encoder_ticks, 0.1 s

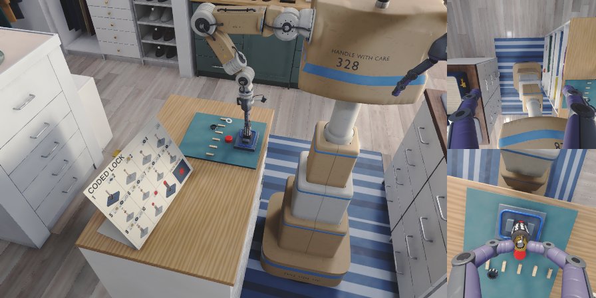R joints 11 93 -105 134 6 -35 78, 14 -401 128, 1 9 -100, 99 13 3, 16, tips 0 -18 130, 0 15 131. L joints 155 -14 -146 65 -43 85 -97, 396 83 616, 1 0 -100, 0 -100 0, 126, tips 0 75 146, 0 -74 147. Torso joints 738. Base. Camera 1119 -258 1062, -69 -16 -70, -22 98 -1
2171,3110,854,3569,2116,1649,2933,16,0,-18,130,0,15,131,3812,1890,388,2787,1555,3012,944,126,0,75,146,0,-74,147,738,0,0,2048

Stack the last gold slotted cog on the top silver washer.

2170,3090,854,3547,2118,1650,2936,1,0,-16,129,0,12,129,3812,1888,388,2785,1555,3013,945,126,0,75,146,0,-74,147,737,0,0,2048
